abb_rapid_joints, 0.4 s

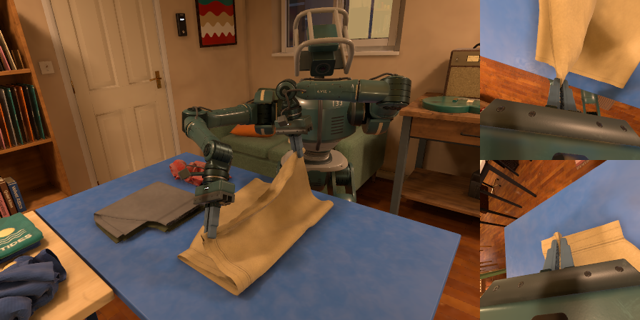R joints 98 45 -100 79 -112 51 -97, 685 -283 880, 69 1 -72, -45 -78 -44, 5. L joints 112 -4 -86 92 111 -102 67, 328 -76 949, 5 18 -98, -49 -86 -18, 3. Torso joints 245. Base. Camera 1267 -79 1311, -91 -19 -37, -18 98 -6
T_ROB_R: MoveAbsJ [97.8,45.0,-100.5,79.2,-112.0,51.1,-97.2], vmax, fine, tool0;
T_ROB_R: g_MoveTo 4.9;
T_ROB_L: MoveAbsJ [112.4,-4.2,-86.2,91.6,110.6,-101.8,67.2], vmax, fine, tool0;
T_ROB_L: g_MoveTo 3.4;
Set_torso [244.8];
Set_base [0.0,0.0,0.0];

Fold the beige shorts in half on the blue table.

T_ROB_R: MoveAbsJ [97.6,44.1,-100.2,78.2,-111.1,50.7,-98.6], vmax, fine, tool0;
T_ROB_R: g_MoveTo 6.2;
T_ROB_L: MoveAbsJ [112.4,-4.3,-86.3,91.4,110.7,-101.8,67.8], vmax, fine, tool0;
T_ROB_L: g_MoveTo 0.0;
Set_base [1.8,6.4,-0.8];
